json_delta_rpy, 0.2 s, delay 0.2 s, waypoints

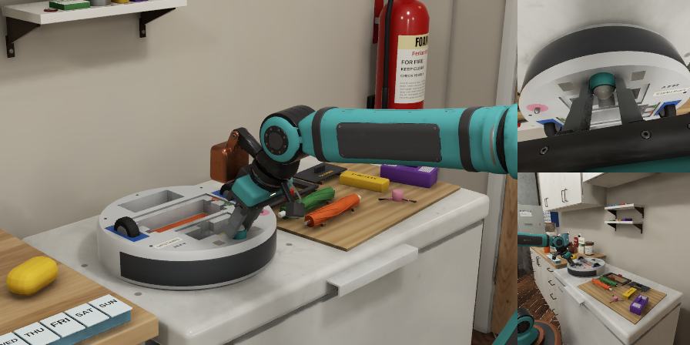R 476 33 94, 51 4 -86, -8 100 0, 29. Camera -509 1039 684, 64 -69 -33, -73 -68 1

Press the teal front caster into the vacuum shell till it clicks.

{"arm": {"position": {"x": 2.8, "y": -0.1, "z": -18.0}, "rotation": {"roll": 0.0, "pitch": -0.3, "yaw": 0.0}, "grip": 0.00}}
